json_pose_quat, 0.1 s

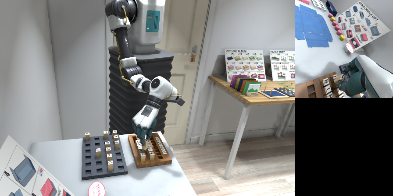R 487 -304 85, 2 -4 -100, 37 -93 4, 5, tips 15 32 124, 16 60 125, 7 45 63, -10 42 56, -22 42 51. Base. Camera 1031 -716 578, -73 55 -41, 57 82 7
{"arm": {"position": [0.487, -0.304, 0.085], "rotation": [0.020, 0.982, 0.189, 0.007], "gripper": 0.005, "thumb": [0.015, 0.032, 0.124], "index": [0.016, 0.060, 0.125], "middle": [0.007, 0.045, 0.063], "ring": [-0.010, 0.042, 0.056], "little": [-0.022, 0.042, 0.051]}, "base": [0.000, 0.000, 0.000]}

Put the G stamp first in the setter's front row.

{"arm": {"position": [0.505, -0.277, 0.085], "rotation": [0.022, 1.000, 0.020, -0.001], "gripper": 0.000, "thumb": [0.016, 0.041, 0.122], "index": [0.017, 0.051, 0.122], "ring": [-0.011, 0.042, 0.056]}}
